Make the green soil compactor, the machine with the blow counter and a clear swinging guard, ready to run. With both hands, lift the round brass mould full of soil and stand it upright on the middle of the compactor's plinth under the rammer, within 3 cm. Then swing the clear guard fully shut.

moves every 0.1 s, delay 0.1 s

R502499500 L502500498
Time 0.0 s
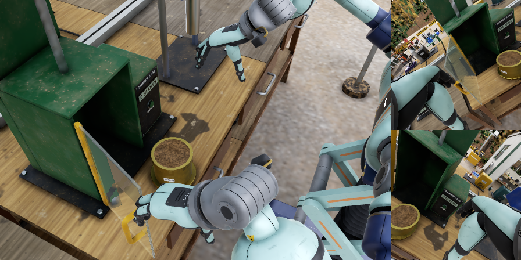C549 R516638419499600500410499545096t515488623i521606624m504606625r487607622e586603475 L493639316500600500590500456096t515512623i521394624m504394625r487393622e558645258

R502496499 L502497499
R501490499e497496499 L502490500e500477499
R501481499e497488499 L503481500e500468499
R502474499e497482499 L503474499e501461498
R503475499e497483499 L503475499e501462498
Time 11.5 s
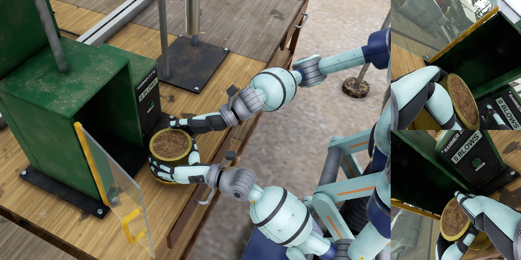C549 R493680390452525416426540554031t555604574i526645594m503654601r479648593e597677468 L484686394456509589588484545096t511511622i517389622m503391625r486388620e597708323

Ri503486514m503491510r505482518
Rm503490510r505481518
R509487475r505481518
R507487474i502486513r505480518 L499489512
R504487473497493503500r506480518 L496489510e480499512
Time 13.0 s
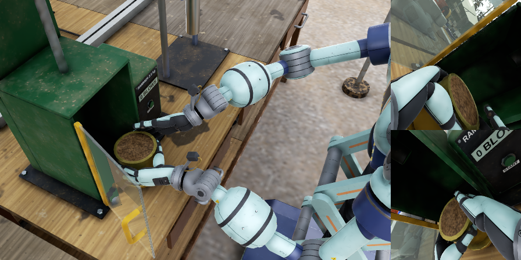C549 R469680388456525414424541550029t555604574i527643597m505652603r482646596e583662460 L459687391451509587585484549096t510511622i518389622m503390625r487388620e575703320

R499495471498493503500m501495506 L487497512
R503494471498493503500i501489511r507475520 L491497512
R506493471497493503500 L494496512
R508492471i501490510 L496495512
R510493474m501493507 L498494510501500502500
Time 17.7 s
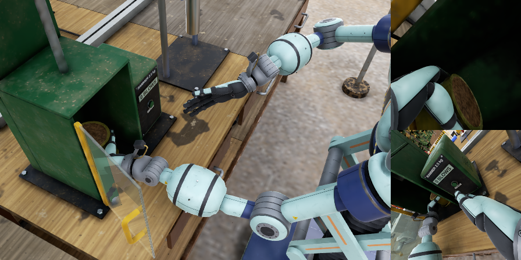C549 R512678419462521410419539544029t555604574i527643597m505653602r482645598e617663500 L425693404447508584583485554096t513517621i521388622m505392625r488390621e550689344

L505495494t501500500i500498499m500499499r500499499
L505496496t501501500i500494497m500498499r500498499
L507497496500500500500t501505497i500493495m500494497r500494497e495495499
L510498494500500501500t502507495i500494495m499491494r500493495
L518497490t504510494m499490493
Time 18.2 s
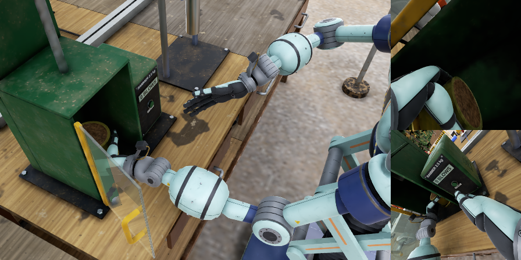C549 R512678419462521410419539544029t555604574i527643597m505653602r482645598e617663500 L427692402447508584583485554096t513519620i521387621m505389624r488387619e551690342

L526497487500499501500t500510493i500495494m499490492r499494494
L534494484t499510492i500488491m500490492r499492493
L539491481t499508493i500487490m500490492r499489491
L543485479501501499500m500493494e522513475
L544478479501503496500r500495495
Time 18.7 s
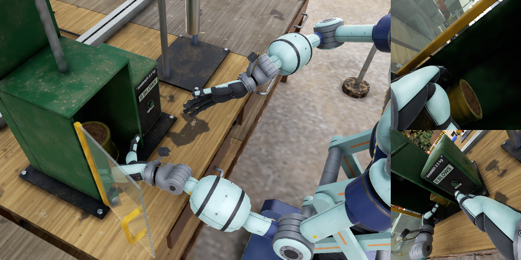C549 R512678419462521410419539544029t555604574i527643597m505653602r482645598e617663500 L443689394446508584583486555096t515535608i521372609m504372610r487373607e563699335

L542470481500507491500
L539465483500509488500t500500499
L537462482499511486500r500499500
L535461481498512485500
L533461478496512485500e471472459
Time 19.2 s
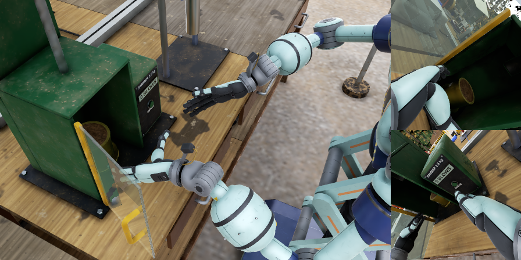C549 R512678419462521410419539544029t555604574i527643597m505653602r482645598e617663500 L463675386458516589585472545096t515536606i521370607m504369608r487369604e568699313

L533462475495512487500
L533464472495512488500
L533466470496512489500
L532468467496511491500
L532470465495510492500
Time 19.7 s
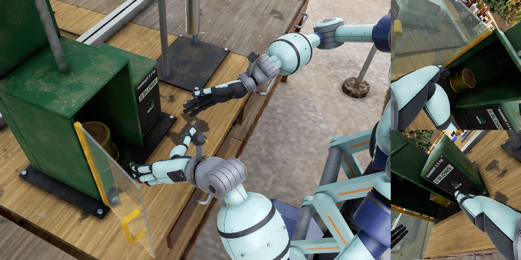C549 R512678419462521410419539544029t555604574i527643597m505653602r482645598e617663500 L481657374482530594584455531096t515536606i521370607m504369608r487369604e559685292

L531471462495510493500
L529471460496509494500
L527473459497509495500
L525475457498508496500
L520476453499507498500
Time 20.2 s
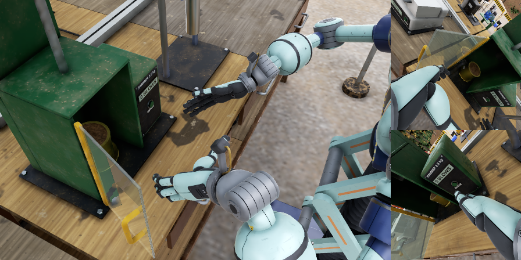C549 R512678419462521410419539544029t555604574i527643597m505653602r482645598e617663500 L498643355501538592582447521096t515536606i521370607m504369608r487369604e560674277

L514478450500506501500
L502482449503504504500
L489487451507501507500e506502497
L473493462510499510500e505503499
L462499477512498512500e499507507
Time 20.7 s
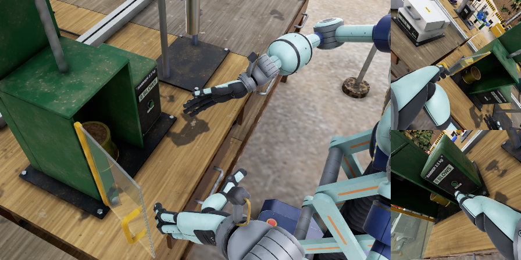C549 R512678419462521410419539544029t555604574i527643597m505653602r482645598e617663500 L500634329506534594587451513096t515536606i521370607m504369608r487369604e565674273

L460502498511498511500
L465504515509498509500
L474503521507499507500
L482502519505499505500
L491500511503499503500
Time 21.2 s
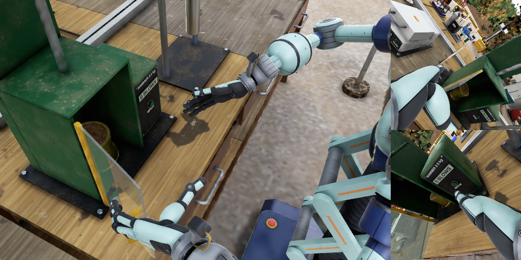C549 R512678419462521410419539544029t555604574i527643597m505653602r482645598e617663500 L482635332500519598593465507096t515536606i521370607m504369608r487369604e564679279

hold
hold
hold
L507500504501501500500
L512500509501501501500
L519500515501502502500
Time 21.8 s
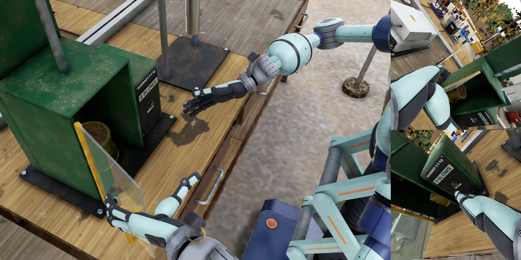C549 R512678419462521410419539544029t555604574i527643597m505653602r482645598e617663500 L481635334498518598594466507096t515536606i521370607m504369608r487369604e563680281

L524500521502503503500
L529502529502505504500
L531503535503506505500
L528503540503507505500
L524503543504508505500m500501501
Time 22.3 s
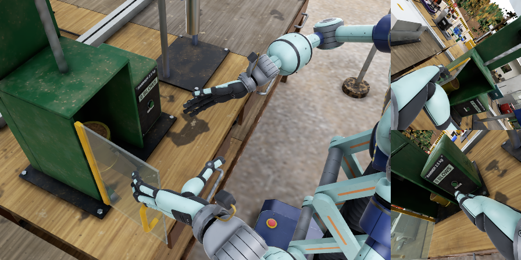C549 R512678419462522410419539544029t555604574i527643597m505653602r482645598e617663500 L492636345503515599596471502096t515536606i521370607m504369607r487369604e568687286

L517503546504509506500
L509504547505509507500i501501501m500502501e489511531
L501504548505508506500e484509534
L494504548505508506500e481506536
L485504545504507506500e477501536
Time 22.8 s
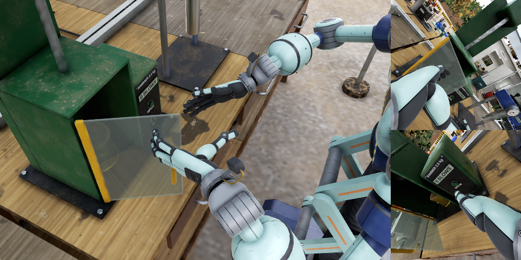C549 R512678419462522410419539544029t555604574i527643597m505653602r482645598e617663500 L500638372517509598597483485096t515536606i521370607m504370608r487369604e567693298

L478504541504507505500m500499500
L474504534504506504500
L474503527504505504500
L476502520503504503500i499500499
L479501515502503502500
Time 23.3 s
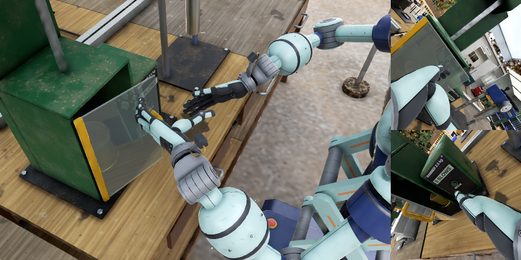C549 R512678419462522410419539544029t555604574i527643597m505653602r482645598e617663500 L490640390528504596596492473096t515536606i521370607m504370608r487369604e557693312

L484501511502502502500
L488501508
L491500506501501501500
L493499505501501501500
L494499504m500500499
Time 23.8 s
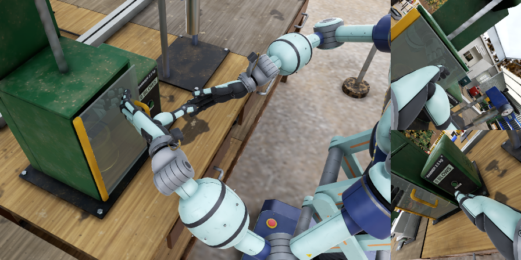C549 R512678419462521410419539544029t555604574i527643597m505653602r482645598e617663500 L480641398532502595595497468096t515536606i521370606m504370609r487369604e551690319

L496500503i501500500
L496500503501501500500i501499500m501495497
Lm501493497
Li501497499m501492496
L497501503500502501500m501490495r501498498
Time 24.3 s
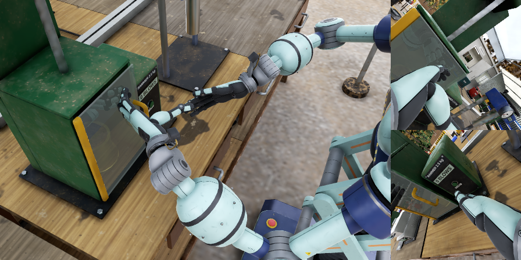C549 R512678419462522410419539544029t555604574i527643597m505653602r482645598e617663500 L478641398532501595595498468096t515536606i520373608m503375611r487371606e550690320

Li501496498m501490495r501497498
Lm501489494
L498500502i501495497m502488494
L503500500m502488493r501497498
L511500497i502495496m502488493
L525500492r500500499
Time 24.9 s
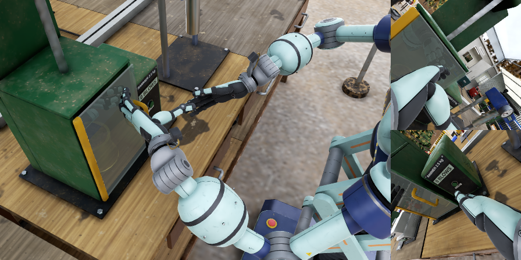C549 R512678419462521410419539544029t555604574i527643597m505653602r482645598e617663500 L480641398532501595595498468096t515536606i521369607m504368608r488368604e551690319

L538499487i500501500m500497497r499501501
L545498484i499503502m499505503e522513491
L544498485m499507504r500501501
L536499489m499506504
L527499492
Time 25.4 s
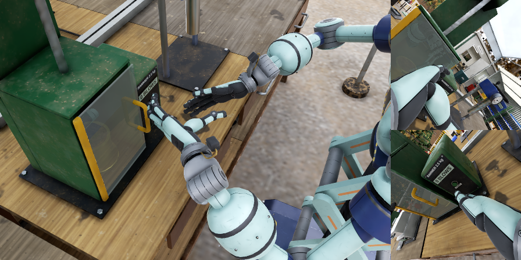C549 R512678419462521410419539544029t555604574i527643597m505653602r482645598e617663500 L499641393533501594594498467096t515536606i521370607m504367607r488369604e562696313

L515499495
hold
hold
hold
hold
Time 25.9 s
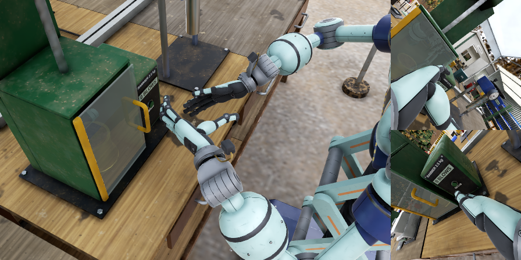C549 R512678419462521410419539544029t555604574i527643597m505653602r482645598e617663500 L504641391533501594594498467096t515536606i521370607m504369608r488369604e567698310

hold
L501500499
hold
hold
hold
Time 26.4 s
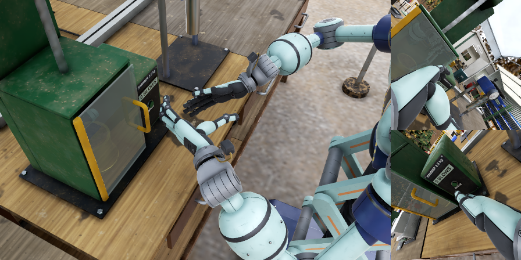C549 R512678419462521410419539544029t555604574i527643597m505653602r482645598e617663500 L504641391533501594594498467096t515536606i521370607m504369608r488369604e567698310

hold
hold
hold
hold
hold
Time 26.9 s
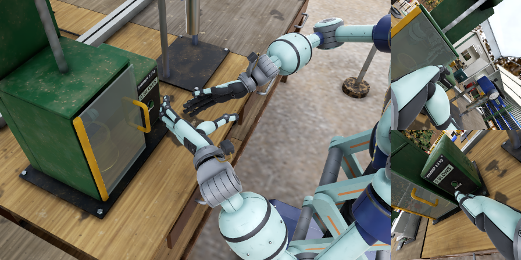C549 R512678419462521410419539544029t555604574i527643597m505653602r482645598e617663500 L504641391533501594594498467096t515536606i521370607m504369608r488369604e567698310

done
